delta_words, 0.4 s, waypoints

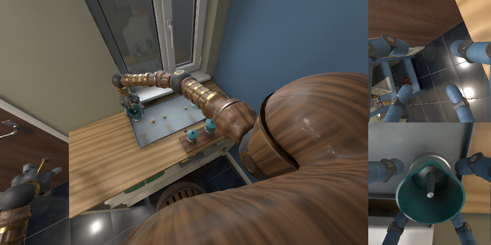R -387 762 614, 0 100 0, -97 0 25, 106, tips 0 -63 179, 62 0 179, 0 62 179, -63 0 179. L -756 705 113, -63 71 32, 67 29 68, 90, tips 0 55 179, 54 0 179, 0 -55 179, -54 0 179. Base. Head -29 57. Camera 859, 0 84 55, 100 0 0

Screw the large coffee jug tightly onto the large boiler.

R right 0 close 12t500507500i493500500m500493500r507500500 L right 0 tipaway 0 open 1i500500500m500500500r500500500 B500500500
